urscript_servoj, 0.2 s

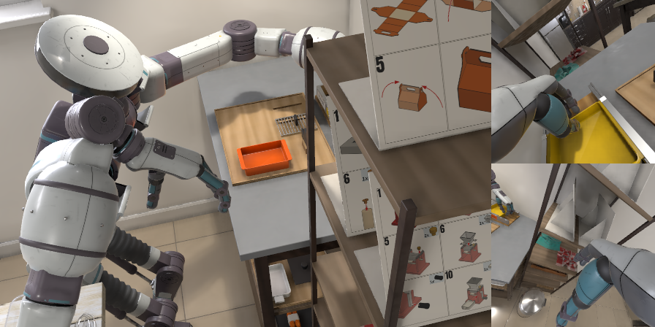R joints 130 82 -37 137 -73 110 -124, 383 -341 1305, 0 0 -100, 100 0 0, 119, tips 21 -14 152, 30 130 154, 6 130 155. L joints 112 49 -85 71 124 -67 -67, 846 286 919, 2 -9 -100, -19 98 -9, 14, tips 21 -41 154, 34 -75 155, 9 -75 154. Torso joints 398. Base. Camera 613 -1042 2038, -11 73 -67, 99 5 -10
servoj([2.2747, 1.4395, -0.6509, 2.3883, -1.2700, 1.9233, -2.1676]) # right
rq_move(0) # right
set_thumb([0.021, -0.014, 0.152]) # right
set_index([0.030, 0.130, 0.154]) # right
set_middle([0.006, 0.130, 0.155]) # right
servoj([1.9574, 0.8571, -1.4838, 1.2320, 2.1564, -1.1629, -1.1615]) # left
rq_move(226) # left
set_thumb([0.021, -0.041, 0.154]) # left
set_index([0.034, -0.075, 0.155]) # left
set_middle([0.009, -0.075, 0.154]) # left
set_torso([0.398])
set_base([0.000, 0.000, 0.0000])

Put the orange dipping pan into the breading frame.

servoj([2.2765, 1.4389, -0.6497, 2.3893, -1.2680, 1.9247, -2.1657]) # right
servoj([1.9770, 0.8968, -1.4697, 1.3146, 2.1396, -1.1645, -1.1028]) # left
set_thumb([0.021, -0.040, 0.154]) # left
set_index([0.035, -0.075, 0.155]) # left
set_middle([0.008, -0.075, 0.154]) # left
set_base([0.000, 0.000, 0.0002])
